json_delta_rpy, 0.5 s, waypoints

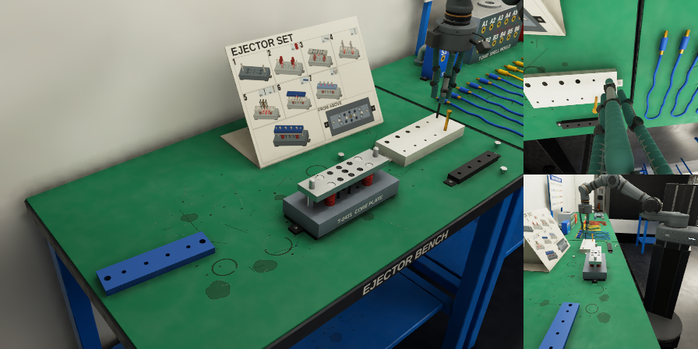R 104 -636 98, -1 1 -100, -34 -94 0, 26. Base. Camera 790 575 722, -13 -82 -56, -99 16 0

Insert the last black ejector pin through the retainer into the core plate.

{"arm": {"position": {"x": -0.2, "y": -0.9, "z": -4.3}, "rotation": {"roll": -0.2, "pitch": 0.0, "yaw": 0.0}, "grip": 0.00}, "base": {"forward": 0.1, "left": 0.0, "turn_left": 0.0}}
